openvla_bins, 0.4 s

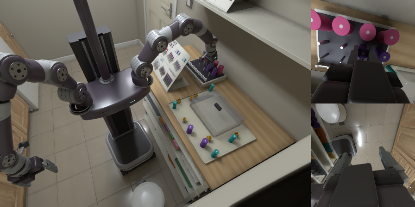R -478 305 649, 0 62 79, -86 41 -31, 94. L 411 -292 1168, 27 48 83, 45 70 -55, 30. Base. Camera 840, 0 -62 -79

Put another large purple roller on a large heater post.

128 128 128 128 128 128 255 128 128 128 128 129 130 115 128 128 128
